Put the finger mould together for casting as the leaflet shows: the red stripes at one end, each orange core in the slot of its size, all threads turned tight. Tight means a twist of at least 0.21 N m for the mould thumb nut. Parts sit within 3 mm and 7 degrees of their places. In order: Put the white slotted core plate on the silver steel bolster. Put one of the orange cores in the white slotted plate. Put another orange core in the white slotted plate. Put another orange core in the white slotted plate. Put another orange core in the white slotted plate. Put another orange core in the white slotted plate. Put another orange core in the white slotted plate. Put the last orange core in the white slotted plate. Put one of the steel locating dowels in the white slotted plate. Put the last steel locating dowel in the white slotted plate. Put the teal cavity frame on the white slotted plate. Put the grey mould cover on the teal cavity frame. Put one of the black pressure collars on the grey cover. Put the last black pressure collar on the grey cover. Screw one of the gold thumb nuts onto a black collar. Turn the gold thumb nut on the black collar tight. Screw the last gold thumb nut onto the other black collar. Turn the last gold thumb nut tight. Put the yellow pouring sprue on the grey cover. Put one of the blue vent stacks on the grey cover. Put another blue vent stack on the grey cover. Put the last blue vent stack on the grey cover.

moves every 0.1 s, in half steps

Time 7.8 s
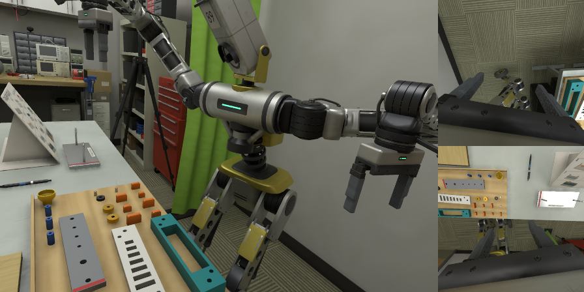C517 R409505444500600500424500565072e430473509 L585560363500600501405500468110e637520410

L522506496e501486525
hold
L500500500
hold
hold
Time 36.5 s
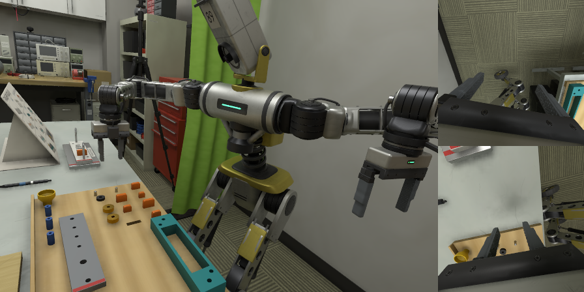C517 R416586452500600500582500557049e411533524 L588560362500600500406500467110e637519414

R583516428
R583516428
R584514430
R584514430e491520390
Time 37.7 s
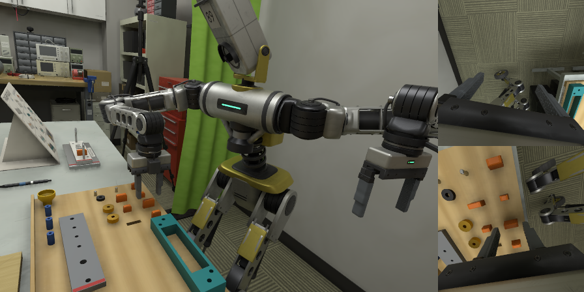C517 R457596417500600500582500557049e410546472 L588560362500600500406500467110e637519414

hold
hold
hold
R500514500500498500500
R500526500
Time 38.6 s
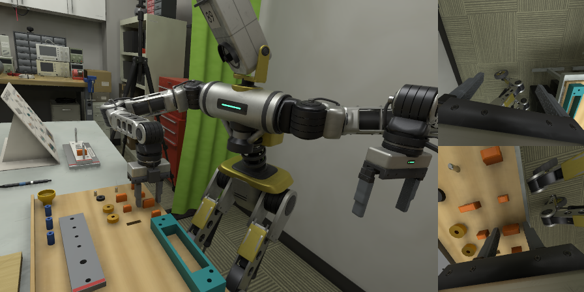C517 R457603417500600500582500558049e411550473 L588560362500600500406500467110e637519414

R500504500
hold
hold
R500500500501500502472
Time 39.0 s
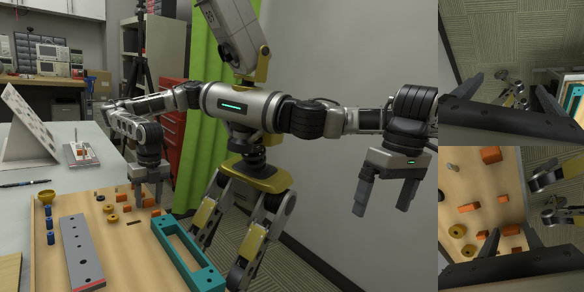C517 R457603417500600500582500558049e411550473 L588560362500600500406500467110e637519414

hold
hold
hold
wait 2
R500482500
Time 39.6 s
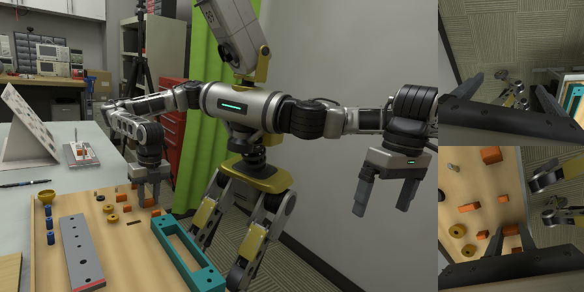C517 R457603417500600500582500558032e411550473 L588560362500600500406500467110e637519414

R495462504
R476448519
R455446540
R435454556
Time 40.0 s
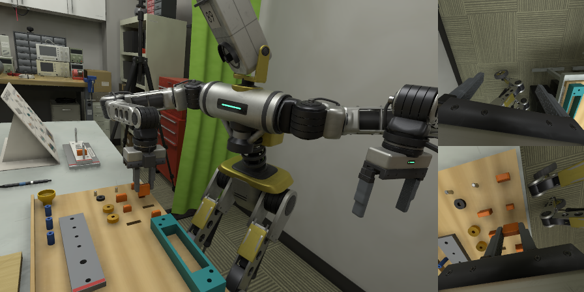C517 R450592423500600500582500558032e408545478 L588560362500600500406500467110e637519414

R423468566
R419478571
R419482573500500500500
R419484573
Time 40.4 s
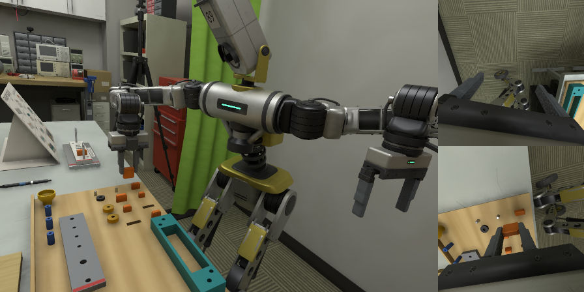C517 R433587438500600499582501558032e405539502 L588560362500600500406500467110e637519414

R417484572
R417484572
R417484572
R417484572
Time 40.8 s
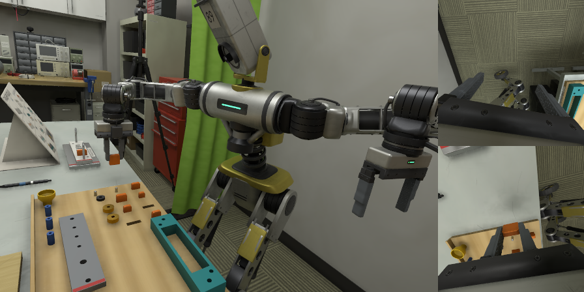C517 R416584454500600500582500558032e411533524 L588560362500600500406500467110e637519414

R417484572
R419484571
R419484571
R417484572
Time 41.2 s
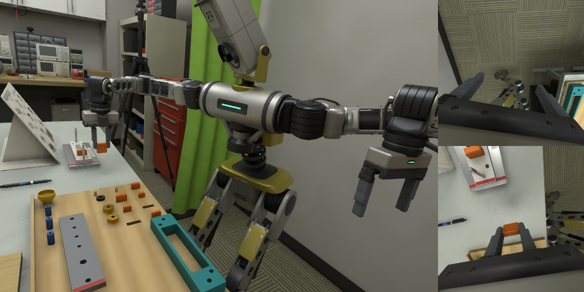C517 R398581469500600500582500558032e418528537 L588560362500600500406500467110e637519414

R417484574
R417484574
R419486571
R418492570
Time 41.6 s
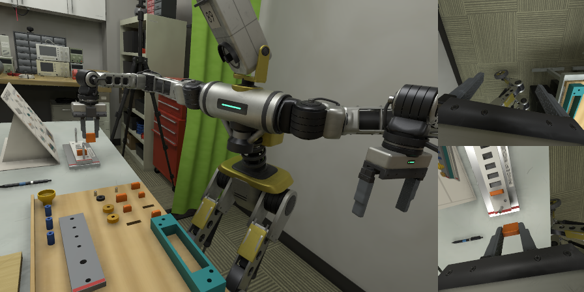C517 R380578485500600499582500558032e423526543 L588560362500600500406500467110e637519414

R422500568
R430520562
R440540553
R457562538
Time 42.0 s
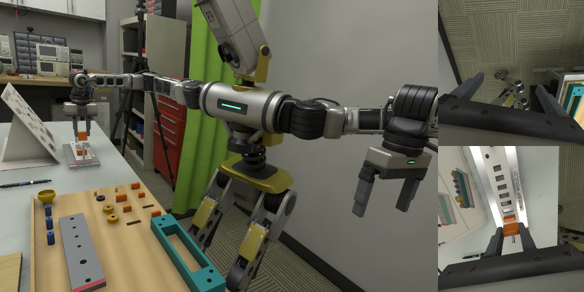C517 R366583498500600500582500558032e423525543 L588560362500600500406500467110e637519414

R473572522
R486562510
R495544504
R498524501
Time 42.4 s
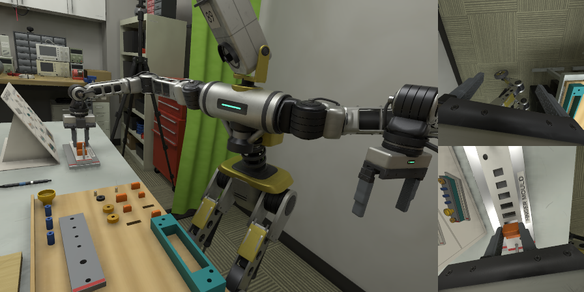C517 R364595500500600500582500558032e421527542 L588560362500600500406500467110e637519414

hold
hold
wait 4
R500502500
R502506499
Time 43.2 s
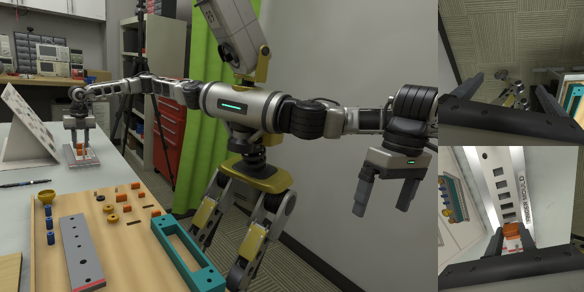C517 R364595500500600500582501558032e421527541 L588560362500600500406500467110e637519414

R502510499
R500510500
R500510500
R500510500
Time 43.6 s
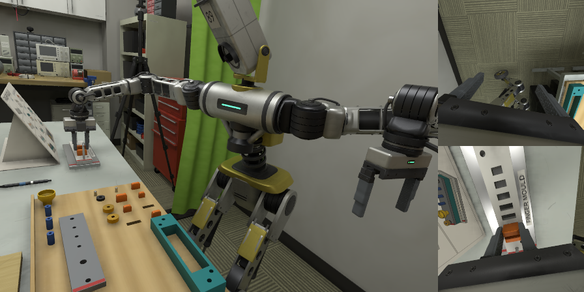C517 R364598500500600500582500558032e421527541 L588560362500600500406500467110e637519414

R500510500
R500510500
R500510500
R500510500
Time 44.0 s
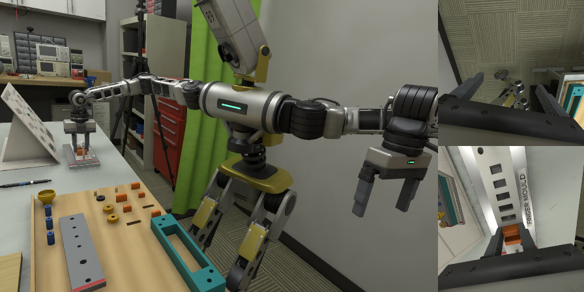C517 R364600500500600500582500558032e421527541 L588560362500600500406500467110e637519414

R500508500
hold
hold
R500502500499500498511
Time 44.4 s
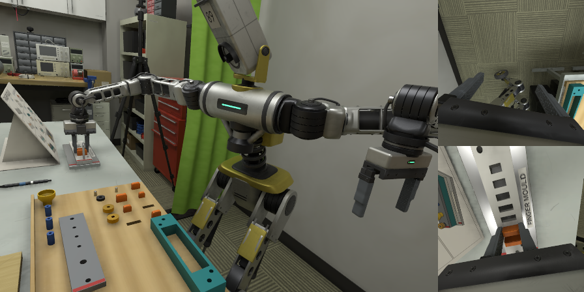C517 R364600500500600500582500558037e421528541 L588560362500600500406500467110e637519414

hold
R500500500
hold
R500490500
R500474500
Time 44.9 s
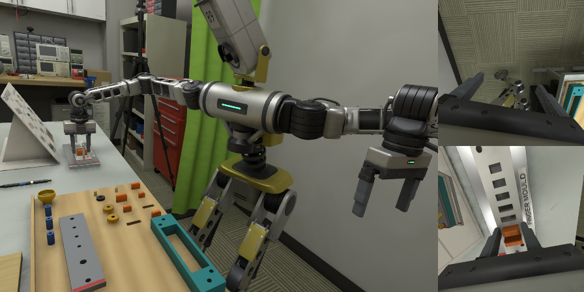C517 R364600500501600500582500558043e421528541 L588560362500600500406500467110e637519414

R503450497
R508428491
R522424475
R542434452
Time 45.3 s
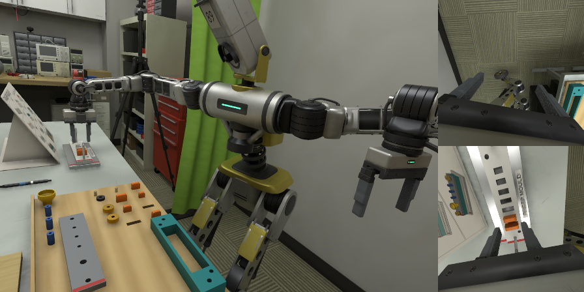C517 R366587497500600499582500558043e422526542 L588560362500600500406500467110e637519414

R560456435502500499503
R570482424
R574502418
R574512418
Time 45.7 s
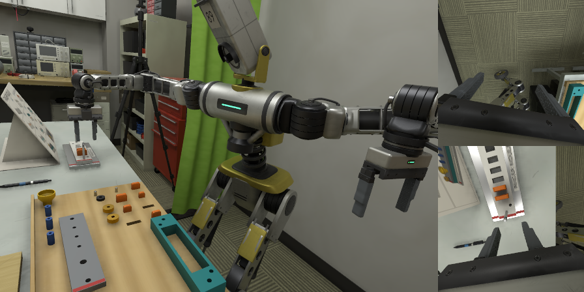C517 R380581482500600500582500558046e421526541 L588560362500600500406500467110e637519414

R575516420
R575518420
R575518420
R572518419
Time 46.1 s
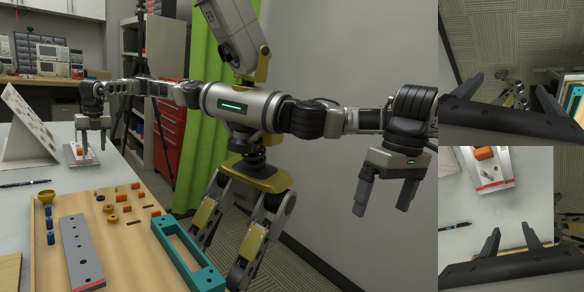C517 R396585465500600501582500558046e416531534 L588560362500600500406500467110e637519414

R572518419e468524440
R574516418
R575516420
R575518420
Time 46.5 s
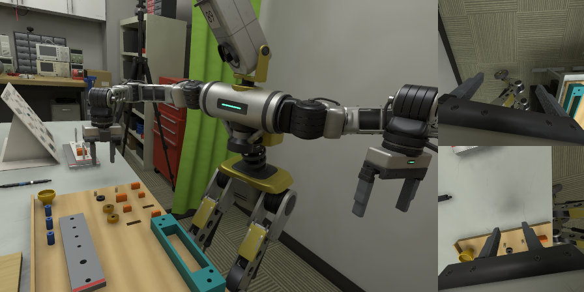C517 R412588447500600500582500558046e409537519 L588560362500600500406500467110e637519414

R573518421
R571516421
R568518426
R565520429
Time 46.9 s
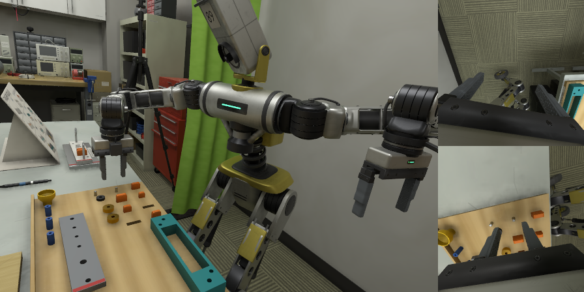C517 R427592431500600501582499558046e406544499 L588560362500600500406500467110e637519414

R552520443
R536520460
R521516479
R508508491
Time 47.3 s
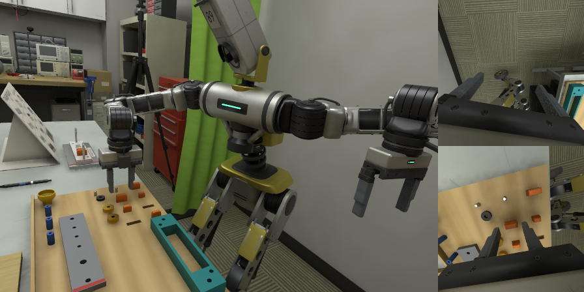C517 R435596421500600501582499558046e407548487 L588560362500600500406500467110e637519414

hold
hold
hold
hold
R500512500
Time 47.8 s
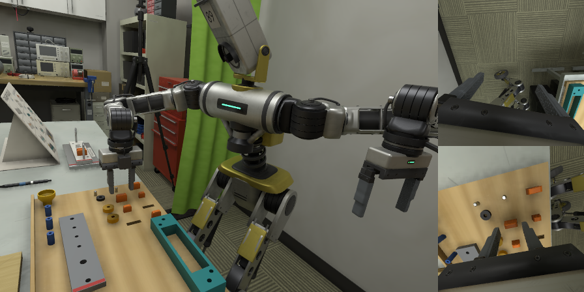C517 R435597421500600500582500558046e407548487 L588560362500600500406500467110e637519414

R498526501498502501500
R498532501
R500528500501500502500
R502520499
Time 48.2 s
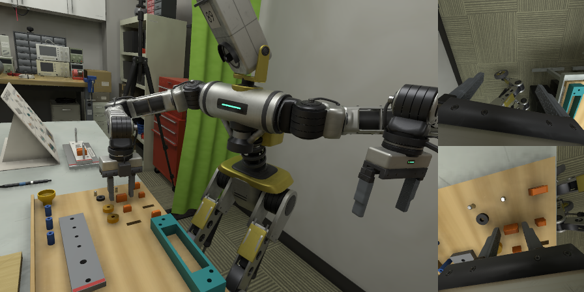C517 R435603421500600500582500557046e408551488 L588560362500600500406500467110e637519414

R500510500
hold
hold
R500500500500500500472
hold
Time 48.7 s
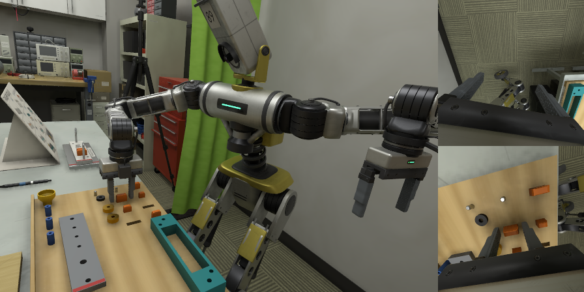C517 R435604421500600500582500557046e408551488 L588560362500600500406500467110e637519414

hold
hold
hold
hold
R500482500
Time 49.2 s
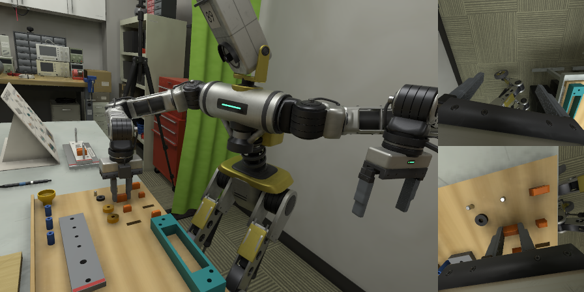C517 R435603421500600500582500557029e408551488 L588560362500600500406500467110e637519414

R497460503
R485438515
R472428531e487458533
R452436551e487454564
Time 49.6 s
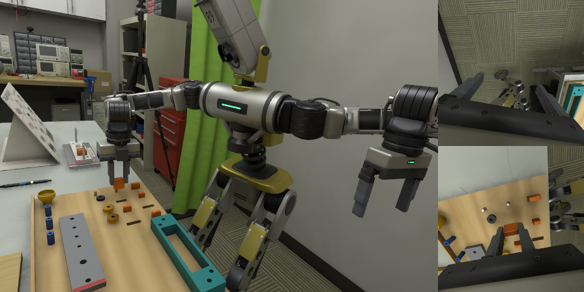C517 R431590426499600500582501558029e406545491 L588561362500600500406500467110e637519414

R437454570
R429470579
R426480582
R426484582
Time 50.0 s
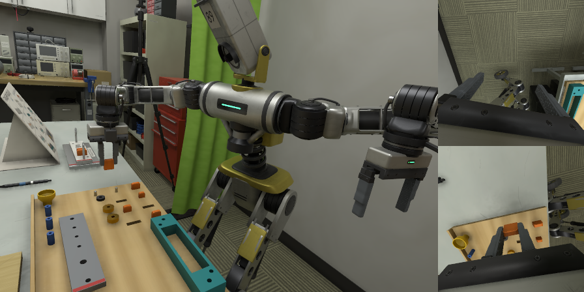C517 R416584443500600500582500558029e407538511 L588560362500600500406500467110e637519414

R424486584
R424486582
R424488582
R424488582
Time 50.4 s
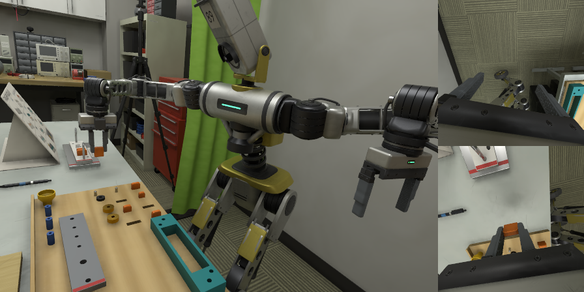C517 R400581460500600500582500557029e413532529 L588560362500600500406500467110e637519414

R426486582500500500500
R426486582
R426486584
R424486584
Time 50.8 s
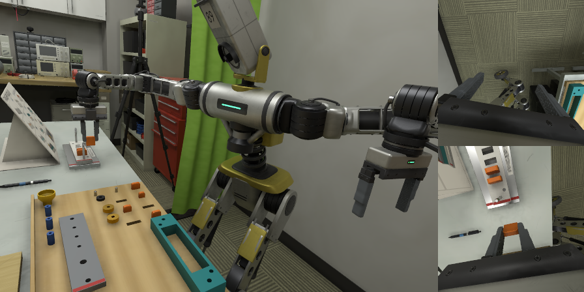C517 R384578478500600500582500557029e420527540 L588560362500600500406500467110e637519414

R424488582
R425494580
R429502579
R435522571
